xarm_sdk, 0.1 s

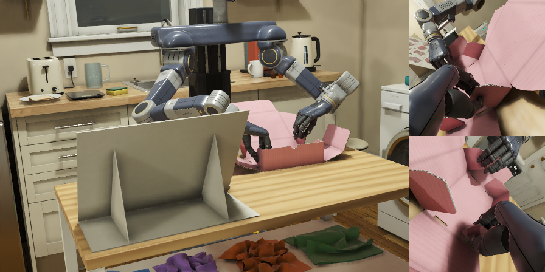R 525 -111 32, 15 10 -98, 1 99 11, 0, tips 17 42 123, 21 54 126, 5 51 125, -12 48 120, -27 47 109. L 452 112 63, -10 -21 -97, 6 98 -21, 0, tips 18 -46 121, 22 -59 123, 5 -60 122, -12 -93 121, -26 -89 108. Base. Camera 1920 -873 494, -90 37 -23, 39 92 -5
right.set_servo_cartesian([525.4, -110.7, 32.5, 173.8, 8.6, 178.4])
right.set_gripper_position(0)
right.move_thumb(16.8, 41.6, 122.9)
right.move_index(21.3, 53.9, 125.8)
right.move_middle(4.5, 50.5, 124.9)
right.move_ring(-12.0, 48.2, 120.3)
right.move_little(-27.0, 47.2, 108.6)
left.set_servo_cartesian([452.4, 111.6, 62.8, -167.7, -4.8, 175.6])
left.set_gripper_position(0)
left.move_thumb(18.0, -46.2, 121.3)
left.move_index(22.1, -59.0, 122.7)
left.move_middle(4.6, -60.1, 121.7)
left.move_ring(-12.3, -93.5, 121.3)
left.move_little(-25.5, -89.4, 108.2)
base.move(0.0, 0.0, 0.0)

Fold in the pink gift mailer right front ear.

right.set_servo_cartesian([525.9, -111.1, 28.6, 173.9, 8.2, 178.5])
right.move_thumb(14.8, 74.8, 103.9)
right.move_index(18.7, 26.0, 110.6)
right.move_middle(5.0, 37.7, 117.1)
right.move_ring(-11.5, 46.9, 119.5)
right.move_little(-26.7, 47.0, 108.2)
left.set_servo_cartesian([469.5, 111.0, 53.8, -167.7, -10.0, 174.6])
left.move_thumb(17.8, -57.4, 116.3)
left.move_index(20.9, -52.1, 120.9)
left.move_middle(4.9, -53.8, 118.1)
left.move_ring(-12.3, -93.4, 121.5)
left.move_little(-26.0, -88.5, 108.2)
